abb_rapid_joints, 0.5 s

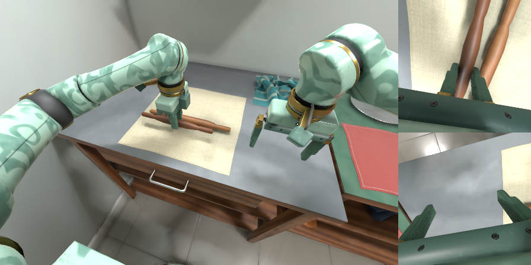R joints 105 29 -78 110 -133 125 -143, 489 -92 874, 0 0 -100, 0 100 0, 110. L joints 85 40 -61 106 128 -137 20, 537 201 822, 0 1 -100, 100 -2 0, 23. Torso joints 163. Base. Head 18 50. Camera 224 24 1189, 61 20 -77, 31 -95 0
T_ROB_R: MoveAbsJ [104.6,28.7,-78.3,109.9,-132.9,125.2,-142.9], vmax, fine, tool0;
T_ROB_R: g_MoveTo 110.0;
T_ROB_L: MoveAbsJ [84.7,40.1,-61.2,105.5,128.0,-137.2,19.8], vmax, fine, tool0;
T_ROB_L: g_MoveTo 23.2;
Set_torso [162.8];
Set_base [0.0,0.0,0.0];
Set_head [18.1,50.0];

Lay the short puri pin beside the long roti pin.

T_ROB_L: MoveAbsJ [82.8,37.2,-61.6,104.4,124.2,-135.6,19.7], vmax, fine, tool0;
T_ROB_L: g_MoveTo 0.4;
